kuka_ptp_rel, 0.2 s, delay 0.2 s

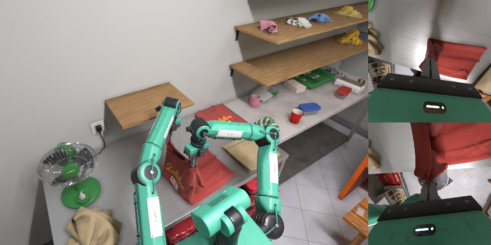R joints 127 34 -82 104 -49 100 -109, 427 -90 1143, -2 14 -99, 13 -98 -14, 4. L joints 125 -11 -106 35 -57 112 -127, 648 -62 1144, -2 13 -99, 14 -98 -13, 2. Torso joints 458. Base. Camera -209 317 1974, 69 -38 -61, -48 -88 1

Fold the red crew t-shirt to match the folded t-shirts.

R: PTP_REL {A1 0.00, A2 -0.07, A3 0.00, A4 -0.04, A5 -0.01, A6 -0.01, A7 0.01}
R: GRIP(0.7)
L: PTP_REL {A1 0.02, A2 0.16, A3 0.02, A4 0.25, A5 0.00, A6 -0.06, A7 0.07}
L: GRIP(2.3)
